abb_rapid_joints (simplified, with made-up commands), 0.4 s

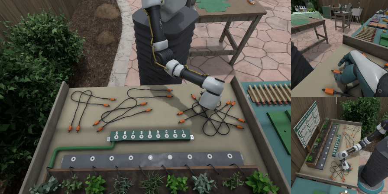R joints 22 16 77 65 -103 -39, 416 -192 38, -49 30 -82, 53 85 -1, 15, tips 15 26 124, 15 68 125, 6 44 74, -10 40 66, -21 39 60. Torso joints 455. Base. Camera 500 -787 758, -39 41 -83, 77 64 -4
MoveAbsJ [22.1,16.4,77.2,65.1,-103.2,-38.8], v10, fine, tool0;
g_MoveTo 14.6;
Set_thumb [14.8,26.1,124.1];
Set_index [15.4,67.6,125.1];
Set_middle [6.3,43.7,74.0];
Set_ring [-9.9,40.0,66.1];
Set_little [-21.4,39.2,59.6];
Set_torso [454.8];
Set_base [0.0,0.0,0.0];

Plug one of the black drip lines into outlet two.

MoveAbsJ [22.9,15.6,71.9,63.5,-100.9,-42.6], v60, fine, tool0;
g_MoveTo 7.7;
Set_thumb [14.8,31.1,124.1];
Set_index [15.4,63.6,125.1];
Set_middle [5.9,43.7,73.2];
Set_little [-21.0,39.1,59.0];
Set_base [0.0,0.1,0.0];
